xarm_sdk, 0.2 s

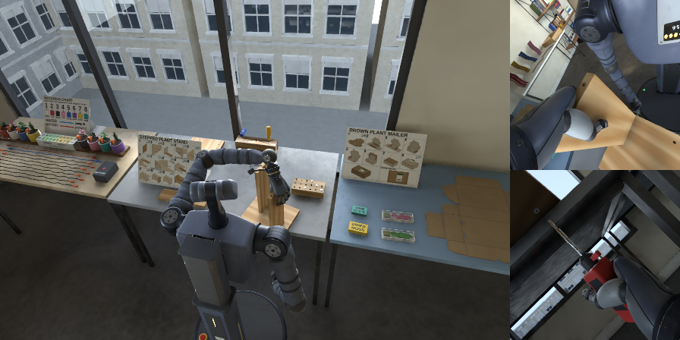R 369 -121 625, 69 72 7, 68 -68 27, 0, tips 24 33 125, 21 47 113, 6 33 95, -8 32 95, -26 44 104. L 339 -160 1038, 1 3 -100, 74 67 3, 8, tips 25 -31 124, 20 -59 125, 4 -50 123, -12 -47 119, -28 -52 109. Base. Camera -691 -459 2225, 69 26 -67, 29 -95 -8
right.set_servo_cartesian([369.3, -121.1, 625.0, 76.0, -73.8, 149.4])
right.set_gripper_position(0)
right.move_thumb(24.0, 33.2, 124.7)
right.move_index(20.6, 46.7, 112.5)
right.move_middle(5.5, 33.1, 94.7)
right.move_ring(-7.9, 32.3, 94.6)
right.move_little(-26.1, 43.6, 104.0)
left.set_servo_cartesian([338.7, -159.7, 1037.8, 178.4, -0.7, 132.2])
left.set_gripper_position(70)
left.move_thumb(25.1, -31.5, 123.8)
left.move_index(19.9, -58.6, 125.3)
left.move_middle(4.2, -50.2, 123.2)
left.move_ring(-12.2, -46.6, 119.0)
left.move_little(-27.7, -52.5, 108.8)
base.move(0.0, 0.0, 0.0)

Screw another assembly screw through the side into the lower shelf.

right.set_servo_cartesian([369.2, -121.3, 625.2, 77.0, -73.9, 148.5])
right.move_thumb(20.2, 53.7, 119.3)
right.move_index(19.4, 32.9, 104.2)
right.move_middle(6.1, 26.0, 77.7)
right.move_ring(-5.9, 25.0, 84.7)
right.move_little(-16.8, 35.7, 98.3)
left.set_servo_cartesian([337.1, -158.8, 1035.7, 179.3, 0.1, 129.7])
left.set_gripper_position(0)
left.move_thumb(17.4, -83.4, 88.9)
left.move_index(18.7, -25.6, 105.5)
left.move_middle(4.7, -43.5, 119.4)
left.move_ring(-12.2, -46.7, 119.0)
